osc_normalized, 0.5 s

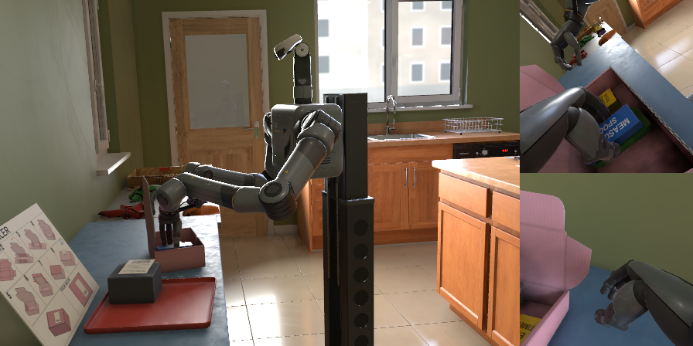R 548 -223 919, 30 47 -83, 95 -13 27, 27, tips 17 25 124, 25 69 125, 6 69 125, -15 70 121. L 528 18 856, -1 1 -100, -1 100 1, 41, tips 16 -13 124, 26 -71 125, 6 -71 125, -15 -69 121. Base. Camera 720 1641 1351, -29 -94 -16, -95 30 -4

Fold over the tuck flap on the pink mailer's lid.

[0.139, 0.041, 0.183, 0.240, 0.163, 0.055, 0.49, 0.000, 0.001, -0.001, -0.002, -0.011, 0.000, 0.000, -0.010, 0.000, -0.001, -0.011, 0.000, -0.027, -0.068, 0.567, -0.101, -0.064, 0.227, -0.18, -0.001, 0.020, 0.000, 0.008, -0.072, 0.001, 0.000, -0.068, 0.000, -0.008, -0.074, 0.000, 0.000, 0.000, 0.000]
